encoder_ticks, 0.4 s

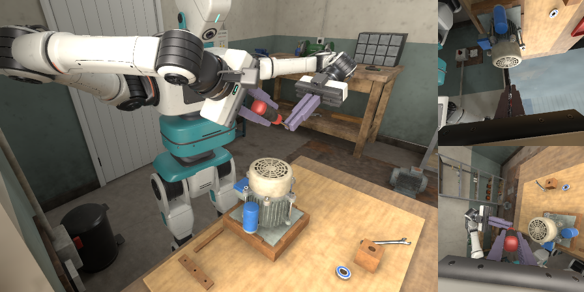R joints 131 44 -121 93 -10 61 20, 446 -45 392, -10 82 -56, 7 -56 -83, 29. L joints 94 64 -83 115 137 -46 -45, 432 60 332, 11 -89 -44, 99 12 0, 5. Torso joints 389. Base. Camera 808 -420 597, -73 49 -49, 57 82 -2
3543,2544,676,3108,1929,2745,2279,29,3121,2772,1101,3353,3601,1520,1534,5,389,0,0,2048

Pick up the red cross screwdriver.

3543,2544,675,3108,1929,2745,2279,0,3121,2772,1101,3353,3601,1521,1534,30,389,0,0,2048
